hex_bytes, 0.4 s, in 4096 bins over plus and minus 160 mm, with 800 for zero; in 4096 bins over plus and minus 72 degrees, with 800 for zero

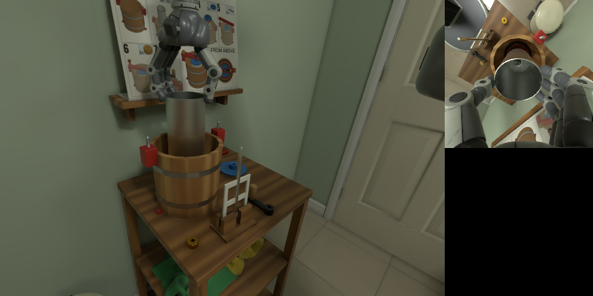R -86 112 556, -1 100 0, -98 -1 21, 92, tips 0 -59 176, 30 49 178, 0 56 178, -30 47 178. Base. Camera 438, 2 42 91, 100 -5 0

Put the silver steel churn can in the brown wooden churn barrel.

8057F0B5C8008008007DD800800800800800800800800800800800800800800800
